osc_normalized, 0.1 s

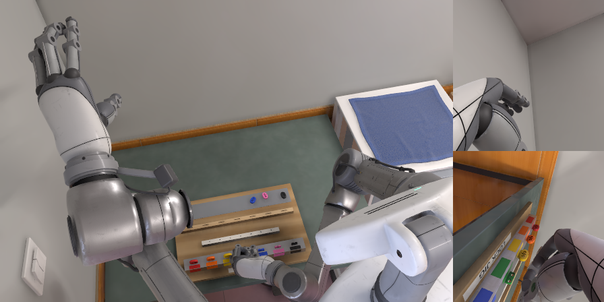R 489 -72 65, 78 -48 -41, 53 85 0, 0, tips 19 47 122, 20 57 123, 7 49 68, -11 46 60. L 504 147 852, 76 -62 -17, -35 -19 -92, 104, tips 9 10 133, 25 -112 135, 6 -113 135, -11 -113 131. Base. Camera -7 313 1235, 52 -39 -76, -66 -75 -8

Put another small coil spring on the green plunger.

[0.000, 0.000, -0.004, -0.018, -0.008, 0.001, 1.00, 0.000, 0.000, 0.000, 0.000, 0.000, 0.000, 0.000, 0.000, 0.000, 0.000, 0.000, 0.000, 0.000, 0.000, 0.000, 0.000, 0.000, 0.000, -1.00, 0.000, 0.000, 0.000, 0.000, 0.000, 0.000, 0.000, 0.000, 0.000, 0.000, 0.000, 0.000, 0.000, 0.000, 0.000]
